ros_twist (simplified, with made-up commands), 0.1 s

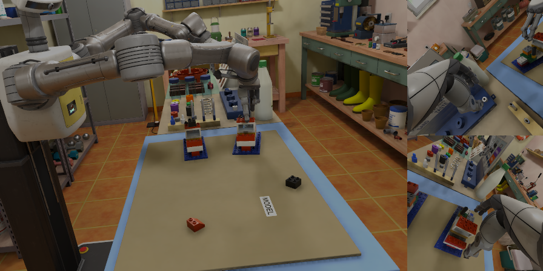R 738 -68 144, 0 0 -100, 30 95 0, 99, tips 9 -6 134, 25 110 135, 7 109 135, -11 43 71. L 684 273 228, 0 0 -100, -98 21 0, 44, tips 14 -21 134, 26 -81 135, 7 -81 135, -11 -44 71. Base. Camera 576 -1170 520, 0 93 -37, 99 -4 -9

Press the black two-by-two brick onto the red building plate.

right_twist: {linear: {x: 0.062, y: -0.209, z: 0.013}, angular: {x: 0.00, y: 0.00, z: -0.40}}
right_gripper: {position: 0.080}
right_thumb: {thumb_x: 0.004, thumb_y: 0.034, thumb_z: 0.000}
right_index: {index_x: 0.000, index_y: -0.033, index_z: 0.000}
right_middle: {middle_x: 0.000, middle_y: -0.036, middle_z: 0.000}
right_ring: {ring_x: 0.000, ring_y: 0.000, ring_z: 0.000}
left_twist: {linear: {x: 0.000, y: 0.000, z: 0.000}, angular: {x: 0.00, y: 0.00, z: 0.00}}
left_gripper: {position: 0.044}
left_thumb: {thumb_x: 0.000, thumb_y: 0.000, thumb_z: 0.000}
left_index: {index_x: 0.000, index_y: 0.000, index_z: 0.000}
left_middle: {middle_x: 0.000, middle_y: 0.000, middle_z: 0.000}
left_ring: {ring_x: 0.000, ring_y: 0.000, ring_z: 0.000}
cmd_vel: {linear: {x: 0.000, y: 0.000}, angular: {z: 0.00}}
